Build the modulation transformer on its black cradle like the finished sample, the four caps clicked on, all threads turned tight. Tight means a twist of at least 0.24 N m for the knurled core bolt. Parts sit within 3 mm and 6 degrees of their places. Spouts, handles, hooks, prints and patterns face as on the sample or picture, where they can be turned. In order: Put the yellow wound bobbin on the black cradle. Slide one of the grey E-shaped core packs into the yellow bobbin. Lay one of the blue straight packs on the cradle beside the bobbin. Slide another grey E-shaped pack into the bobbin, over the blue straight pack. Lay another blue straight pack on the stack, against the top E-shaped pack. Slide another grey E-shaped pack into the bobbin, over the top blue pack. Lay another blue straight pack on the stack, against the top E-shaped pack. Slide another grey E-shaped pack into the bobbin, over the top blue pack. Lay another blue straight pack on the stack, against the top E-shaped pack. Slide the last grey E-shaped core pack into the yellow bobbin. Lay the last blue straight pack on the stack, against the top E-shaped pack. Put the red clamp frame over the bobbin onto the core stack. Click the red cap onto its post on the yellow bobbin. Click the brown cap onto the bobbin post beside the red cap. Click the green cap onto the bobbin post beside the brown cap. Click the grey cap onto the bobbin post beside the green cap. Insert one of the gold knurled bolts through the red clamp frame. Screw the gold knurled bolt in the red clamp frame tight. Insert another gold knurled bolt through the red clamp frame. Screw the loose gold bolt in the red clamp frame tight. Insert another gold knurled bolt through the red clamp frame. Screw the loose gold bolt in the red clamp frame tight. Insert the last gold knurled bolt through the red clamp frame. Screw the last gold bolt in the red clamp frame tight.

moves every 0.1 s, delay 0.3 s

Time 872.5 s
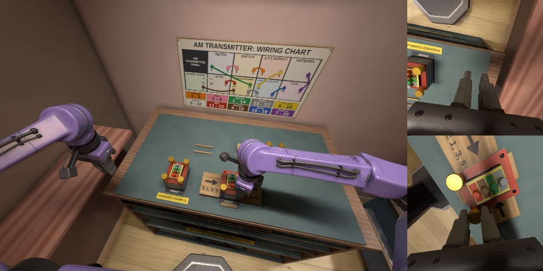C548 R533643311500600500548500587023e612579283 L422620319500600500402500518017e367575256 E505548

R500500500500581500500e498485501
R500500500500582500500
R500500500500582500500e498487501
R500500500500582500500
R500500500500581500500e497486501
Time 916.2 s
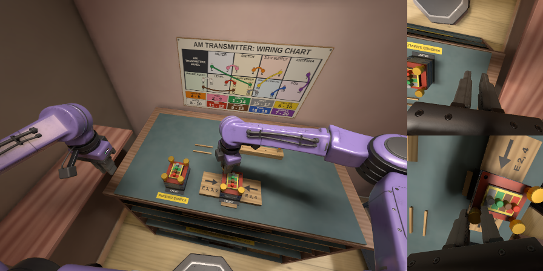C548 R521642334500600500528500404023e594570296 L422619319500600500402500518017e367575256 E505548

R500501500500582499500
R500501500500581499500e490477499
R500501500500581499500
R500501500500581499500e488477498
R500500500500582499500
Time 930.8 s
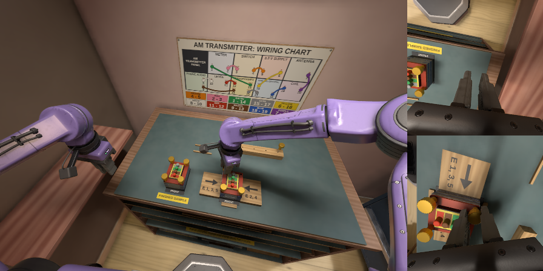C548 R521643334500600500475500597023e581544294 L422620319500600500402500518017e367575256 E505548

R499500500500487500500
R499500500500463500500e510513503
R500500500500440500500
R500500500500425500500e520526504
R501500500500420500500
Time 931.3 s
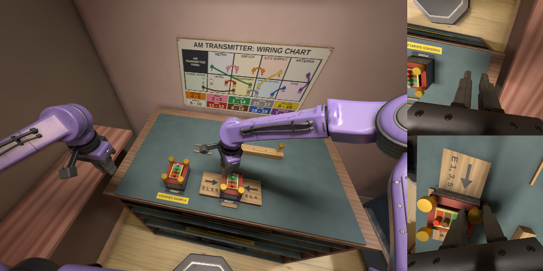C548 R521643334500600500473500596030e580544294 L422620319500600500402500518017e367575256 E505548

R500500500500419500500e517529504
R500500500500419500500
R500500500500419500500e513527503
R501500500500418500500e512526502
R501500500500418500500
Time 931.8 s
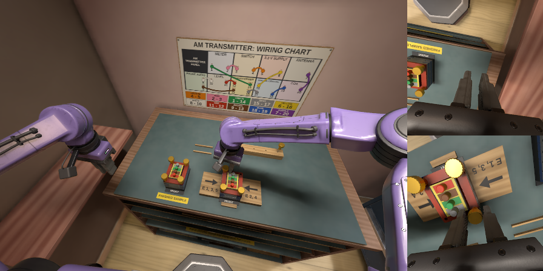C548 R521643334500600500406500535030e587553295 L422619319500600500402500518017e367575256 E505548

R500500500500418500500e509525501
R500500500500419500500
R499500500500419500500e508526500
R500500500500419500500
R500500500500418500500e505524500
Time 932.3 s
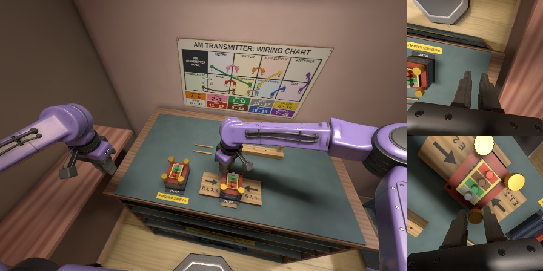C548 R521643334500600500436500424030e592563296 L422619319500600500402500518017e367575256 E505548

R500500500501418500500
R500500500501418500500e505522499
R500500500500419500500
R500500500500419500500e503524498
R500500500500419500500
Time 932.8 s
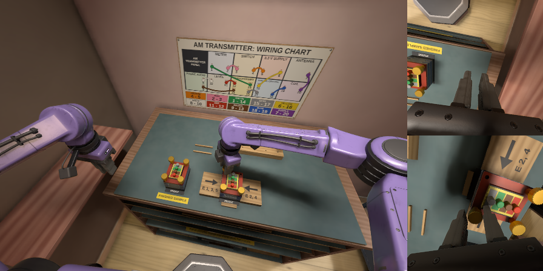C548 R521643334500600500541500409030e594572296 L422619319500600500402500518017e367575256 E505548

R500500500500418500500e502521498
R500501500500418500500
R500501500500418500500e500521498
R500500500500419500500
R500500500500432500470e500519497
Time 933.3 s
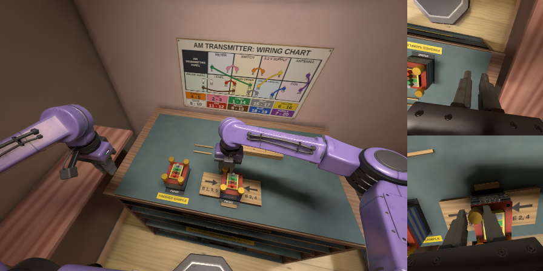C548 R521643334500600500600500497030e595580295 L422620319500600500402500518017e367575256 E505548

R501500500500456500500
hold
R500500500500493500500
R500500500500512500500
R500500500500537500500e501491501
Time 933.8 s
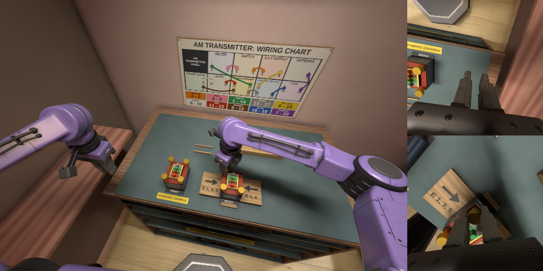C548 R521643334500600500563500578023e595587294 L422619319500600500402500518017e367575256 E505548

R500500500500560500500
R500500500500574500500e501482502
R500500499500580500500e500483502
R500500499500581500500
R500500499500582500500e501480501
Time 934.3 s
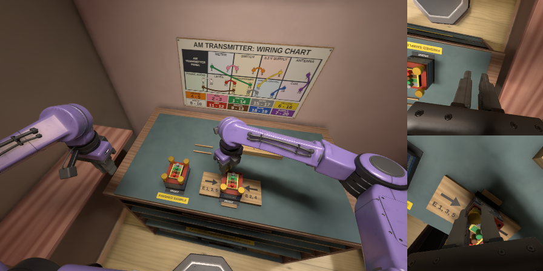C548 R521643334500600500581500558023e595586295 L422619319500600500402500518017e367575256 E505548

R500500499500582500500e499479502
R500500499500582500500
R500500499500581500500e498481501
R500500500500581500500
R499500500500581500500e496482501
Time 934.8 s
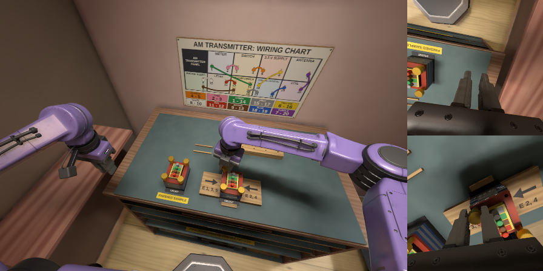C548 R521643334500600500583500444023e595577295 L422619319500600500402500518017e367575256 E505548

R499500500500582500500
R499500500500582500500e495479500
R499500500500582500500
R499500500500582500500e492478500
R500500500500582500500
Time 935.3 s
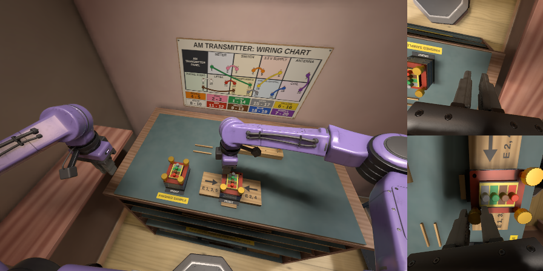C548 R521643334500600500486500401023e594570296 L422620319500600500402500518017e367575256 E505548

R500500500500582500500e491478499
R500500500500581500500
R500500501500581500500e487477499
R500500501500581500500
R500500501500582500500e485475497
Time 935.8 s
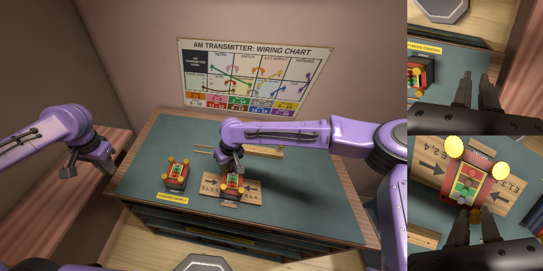C548 R521643334500600500405500470023e591560296 L422619319500600500402500518017e367575256 E505548

R500500501500582500500
R500500500500582500500e482475496
R500500500500569500500
R501500500500546500500
hold
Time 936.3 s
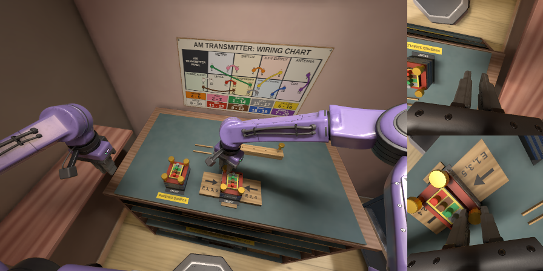C548 R521643334500600500423500564023e585550295 L422619319500600500402500518017e367575256 E505548

hold
hold
hold
R501500500500502500510
R501500500500501500507
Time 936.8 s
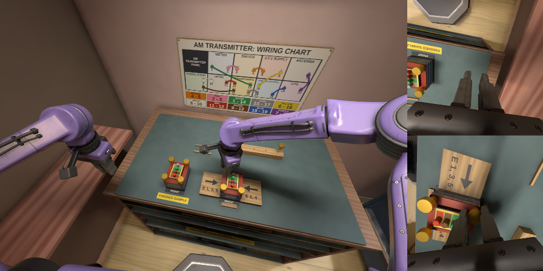C548 R521643334500600500473500596023e581544294 L422620319500600500402500518017e367575256 E505548

R500500500500501500500
hold
hold
hold
hold
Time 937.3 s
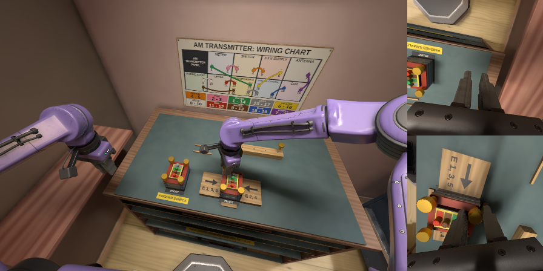C548 R521644334500600500475500597030e580544294 L422620319500600500402500518017e367575256 E505548

R500491500
R503483501500498500500
R514481507500488500500e517499493
R528486513500475500500e529509493
R539492518500457500500e538520494
R545496521500444500500e540525494
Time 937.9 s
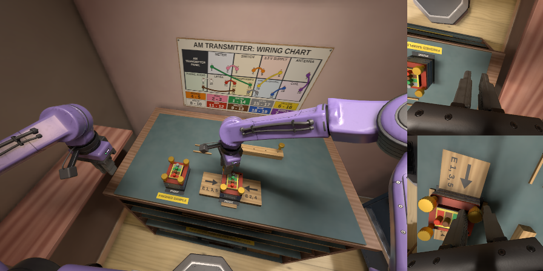C548 R521642334500600500475500597030e581543293 L422620319500600500402500518017e367575256 E505548

R546498521500435500500e539528493
R546498521500431500500e536529492
R545498520500429499500e532528491
R546498520500429499500e528528491
R546498520500429499500e524526491
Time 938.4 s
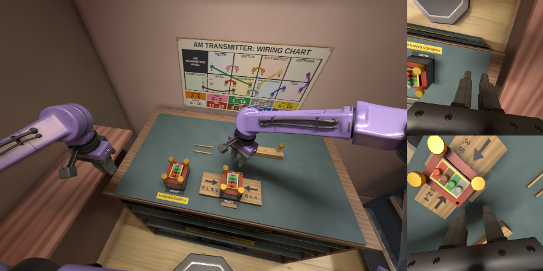C548 R533637340500600500434500575030e594549290 L422619319500600500402500518017e367575256 E505548

R546498521500429500509e521524491
R545498521500429500500e518522491
R545498521500429500500e515520492
R545498521500429499500e513520492
R545498521501429499500e510520495
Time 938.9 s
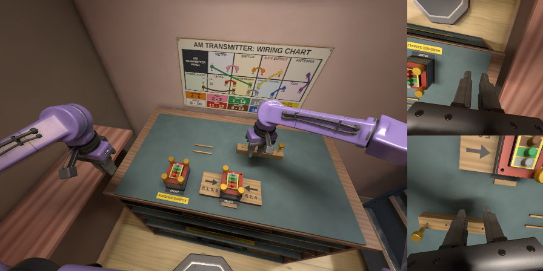C548 R551637348500600500401500488030e606560287 L422620319500600500402500518017e367575256 E505548

R545498520501429499500e508518496
R546499520500430500500e506518497
R545501520500435500500
R543505519500444500500
R534509515501461500500
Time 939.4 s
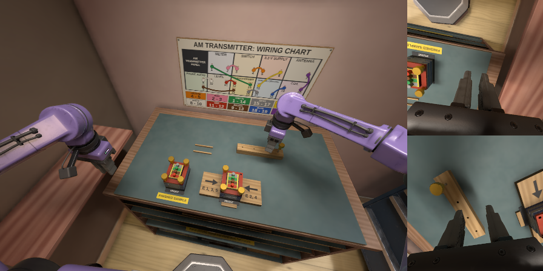C548 R571636357500600500463500407039e611568284 L422619319500600500402500518017e367575256 E505548

R523512510
R511511506
R504508503500498499500
hold
R500501500
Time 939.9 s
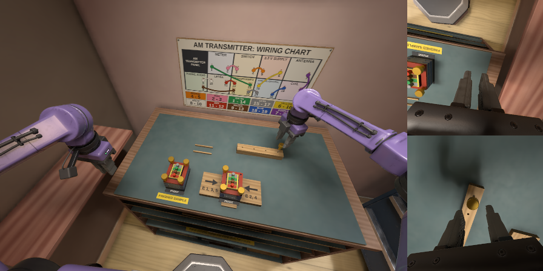C548 R586637364499600500529500404039e611574284 L422620319500600500402500518017e367575256 E505548

hold
hold
hold
hold
R500504501499500501500
R501509501497500501500
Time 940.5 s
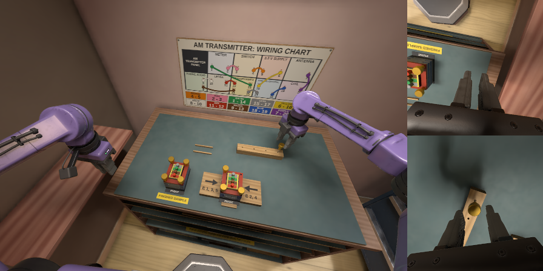C548 R588640365500600500533500406039e611575285 L422620319500600500402500518017e367575256 E505548

R501514501
R501516501498500501500
R500514500
R500510500
hold
hold
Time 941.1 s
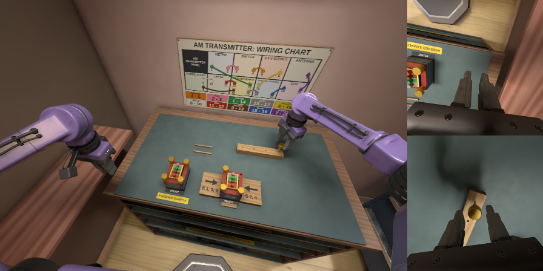C548 R588643365499600497533498406039e609576286 L422620319500600500402500518017e367575256 E505548

hold
R500500500500500500461
hold
hold
hold
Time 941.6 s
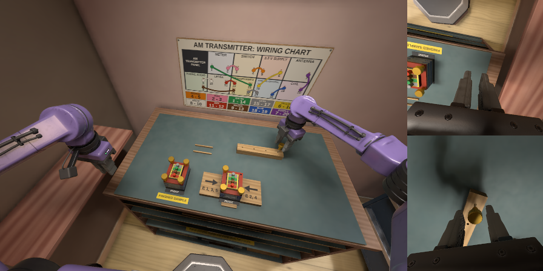C548 R588646365499600497533498406039e609577286 L422620319500600500402500518017e367575256 E505548

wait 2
R500492500e501500499
R499482500e502496499
R497470498e503489497
R491463495500497500500e504486496
R479467486500484500500
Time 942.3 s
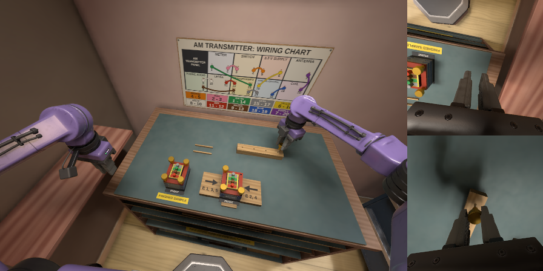C548 R588645365499600497533498406023e609577286 L422620319500600500402500518017e367575256 E505548

R465476476500468500500
R455484470500453500500
R451489467501444500500e508500492
R450490466500440500500e505503495
R450491466500438500500e503504497
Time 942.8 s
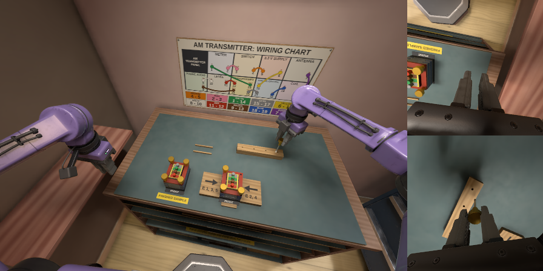C548 R581633361500600498550498414023e611573284 L422620319500600500402500518017e367575256 E505548

R450490466500438501500e501504499
R450491466500438501500e498503502
R449491466500438501500e495506505 Le500501500
R450491466500439501500e492505508
R451493467500443501500e490506510
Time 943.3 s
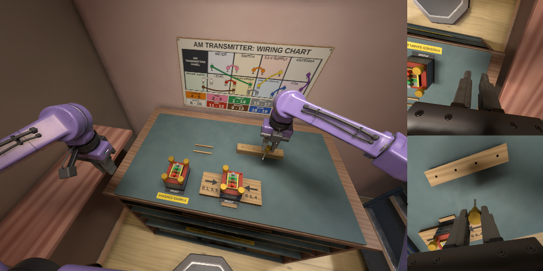C548 R561629347501600499598499478023e613573282 L422619319500600500402500518017e367575256 E505548

R455495469500450501500e489507511
R464499475500465501500e490506509
R475503483
R486505491
R494505496
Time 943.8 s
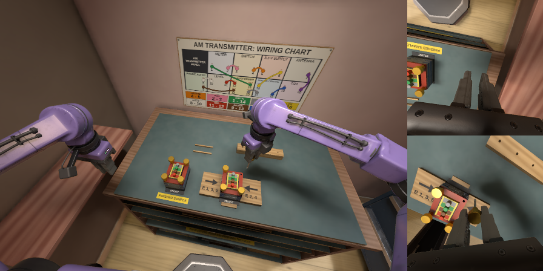C548 R542626334501600500584499554023e610575285 L422619319500600500402500518017e367575256 E505548

hold
hold
hold
hold
R500503500499500500500
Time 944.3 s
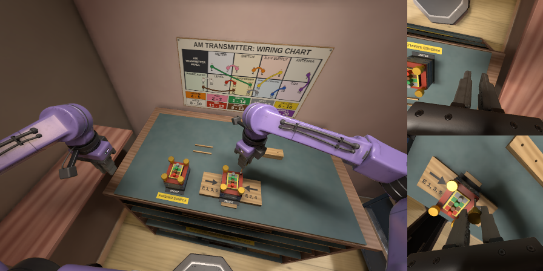C548 R537628331500600500578500563023e608576287 L422619319500600500402500518017e367575256 E505548

R500507500
R500512499
R500516500
R500521500
R500525500
R500526500500500500500
R500525499e498515500
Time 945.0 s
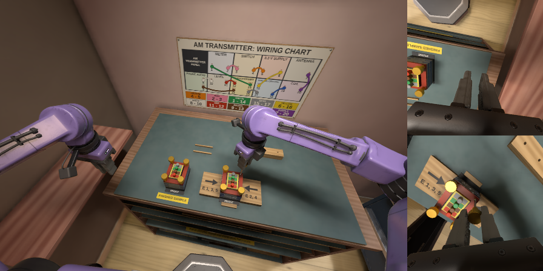C548 R537631331500600499578501563023e608578287 L422619319500600500402500518017e367575256 E505548

R500520500e498513500
R500514500e498511500
R500508500
hold
hold
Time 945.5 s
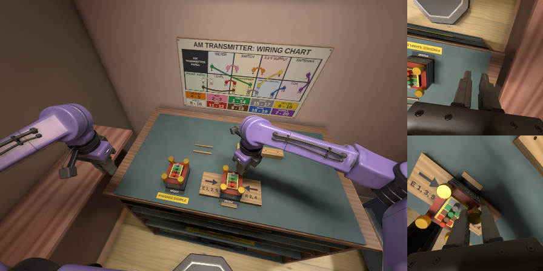C548 R537640331500600499578500563023e608583287 L422619319500600500402500518017e367575256 E505548

hold
R500501500500524500500
R500501500500548500500e500491501
R500501500500570500500
R500501500500577500500e499486502
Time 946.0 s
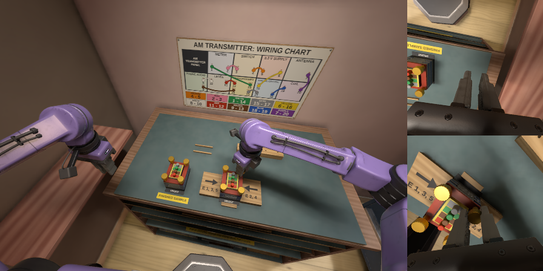C548 R537642331500600499578500563023e608584287 L422619319500600500402500518017e367575256 E505548

R500501500499579500500
R500501500499580501500e501485500
R500501500499580501500
R500501500499580501500e500485500
R499501500499581501500
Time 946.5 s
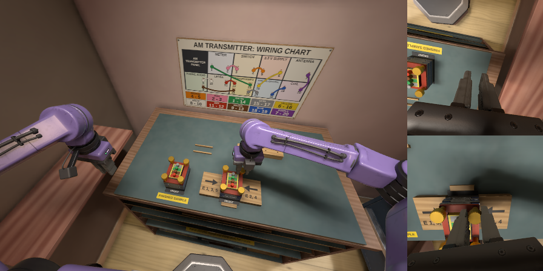C548 R537642331499600500599501486023e608579287 L422619319500600500402500518017e367575256 E505548

R499501500499580501500e498486501
R499501500499581501500
R499501500499580501500e497485501
R500501500499580501500
R500501500499580501500e494483502
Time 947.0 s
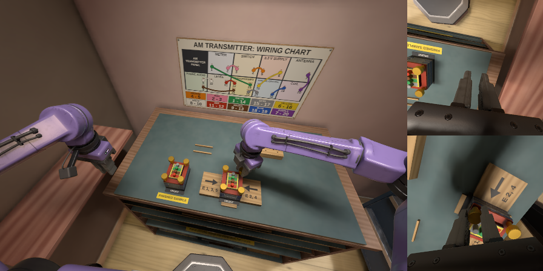C548 R537642331499600501533501406023e608572287 L422619319500600500402500518017e367575257 E505548

R500501500499580501500e495483501
R499501500499580501500
R499501500499580501500e492483502
R499501500499580501500
R499501500499580501500e492482501
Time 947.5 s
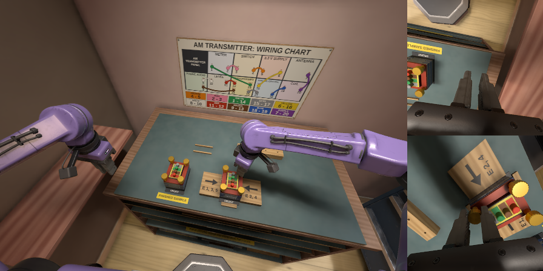C548 R537642331500600502431501427023e606565288 L422619319500600500402500518017e367575257 E505548

R499501500500580501500
R500501500500581501500e490481501
R500501500500576501500
R500501500500556501500
R500501500500532501500
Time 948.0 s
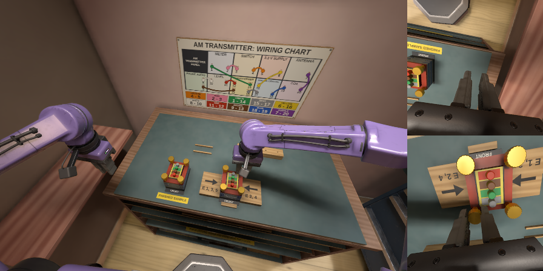C548 R537642331502600501404501527023e602557288 L422619319500600500402500518017e367575256 E505548

hold
hold
hold
hold
R500501500500499501510
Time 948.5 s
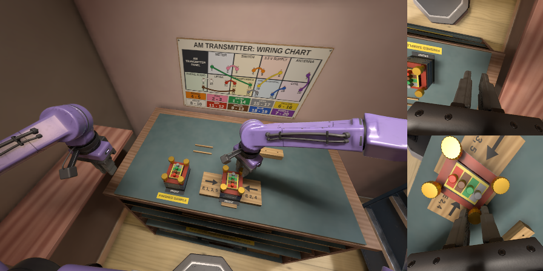C548 R537643331502600500444501583023e599551289 L422620319500600500402500518017e367575256 E505548

R500501500500499501507
hold
R499499501500500500500
R499499500500487500500e504507500
R499499500500465500500
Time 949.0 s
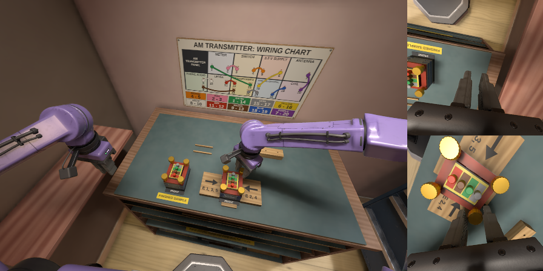C548 R537643331501600500445500584030e599551288 L422620319500600500402500518017e367575256 E505548

R500500500500442500500e511520500
R501500500500429500500
R501500500500424500500e512523499
R501500500500423500500
R500500500500422500500e508523500
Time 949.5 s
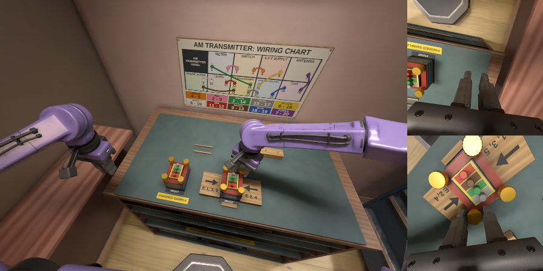C548 R537643331501600501424500565030e601554288 L422619319500600500402500518017e367575256 E505548

R500500500500422500500
R500500500500422499500e508522499
R501500500500423499500
R500500500500423499500e506521499
R500500500500423500500
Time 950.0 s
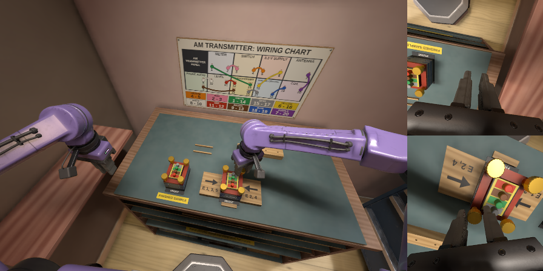C548 R537642331500600501406500466030e605562288 L422619319500600500402500518017e367575256 E505548

R500500500500422500500e504520499
R500500500500422500500
R500500500500422500500e503518499
R500500500500422500500
R500500500500422499500e500517500
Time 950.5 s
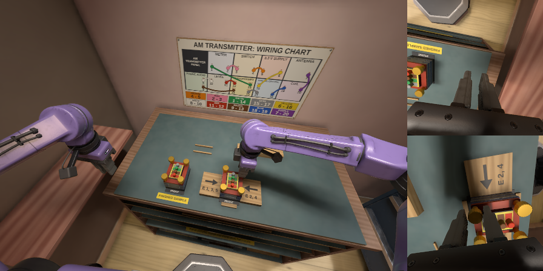C548 R537642331499600501495500400030e607570287 L422620319500600500402500518017e367575256 E505548

R500500500500423499500
R500500500500423500500e502517498
R500500500500423500500
R501500499500422500500e501517498
R501500499501422500500
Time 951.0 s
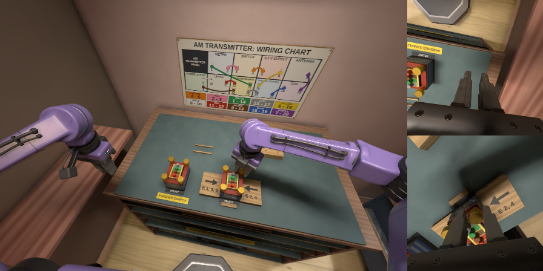C548 R537642331500600500585500447030e608576287 L422619319500600500402500518017e367575256 E505548

R500500499500422500500e500518498
R500500500500422500500
R500500500500435500470
R500500500500458500500
R500500500
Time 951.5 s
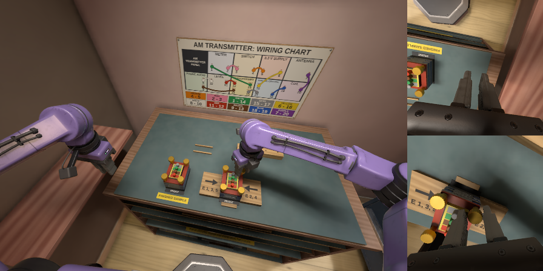C548 R537642331500600500592500539030e608583287 L422619319500600500402500518017e367575256 E505548

hold
R500500500500512501500e501501499
R500500500500537500500
R500500500500560500500e502491500
R500500500501575500500
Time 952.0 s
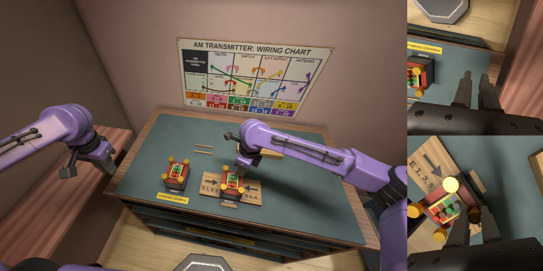C548 R537642331500600500555500583023e608585286 L422619319500600500402500518017e367575256 E505548

R500500500500580500500e501485501
R500500500500581500500
R500500500500582500500e500485501
R500500500500582500500
R500500500500582500500e499485501
